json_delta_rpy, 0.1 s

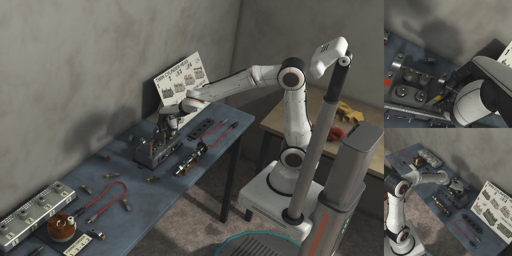R 605 174 943, 0 -1 -100, 99 -14 0, 11, tips 21 52 176, 34 85 177, 9 84 178, -14 61 80, -31 60 72. Base. Camera -415 1390 2146, 48 -65 -59, -76 -64 9

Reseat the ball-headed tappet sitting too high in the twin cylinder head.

{"arm": {"position": {"x": -0.2, "y": -0.8, "z": -1.5}, "grip": 0.00}}
